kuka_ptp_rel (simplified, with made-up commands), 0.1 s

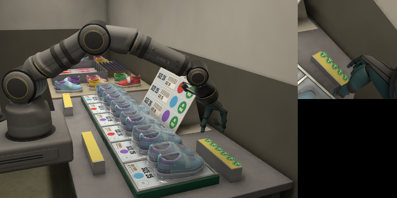R joints 25 50 6 66 9 37 -27, 623 -176 112, -13 1 -99, 99 -2 -13, 44, tips 13 1 105, 13 77 105, 5 36 62. Torso joints 583. Base. Camera 88 -948 505, 35 89 -30, 93 -36 1

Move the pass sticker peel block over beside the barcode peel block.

PTP_REL {A1 -0.54, A2 2.63, A3 -0.19, A4 -2.89, A5 -0.17, A6 0.20, A7 0.38}
